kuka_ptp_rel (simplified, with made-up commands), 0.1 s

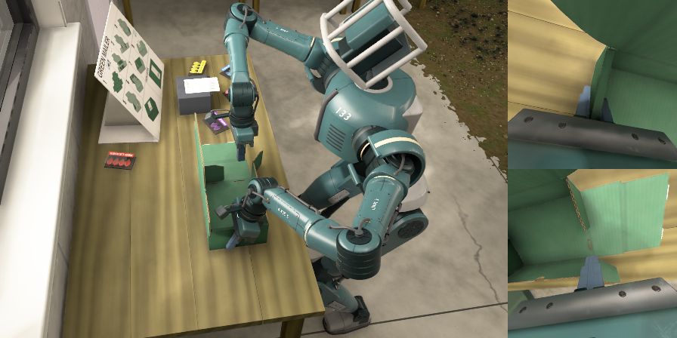R joints 111 23 -101 111 -73 75 -97, 373 -19 93, 2 10 -100, 3 -99 -10, 0. L joints 110 57 -119 126 70 -67 74, 441 223 22, 38 0 -92, 0 -100 0, 9. Torso joints 264. Base. Camera 556 978 1111, -15 -67 -73, -98 19 3

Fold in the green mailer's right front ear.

R: PTP_REL {A1 1.39, A2 0.99, A3 0.45, A4 4.04, A5 0.81, A6 -0.96, A7 2.90}
L: PTP_REL {A1 0.03, A2 0.01, A3 0.01, A4 -0.01, A5 0.05, A6 -0.01, A7 -0.03}
L: GRIP(8.0)
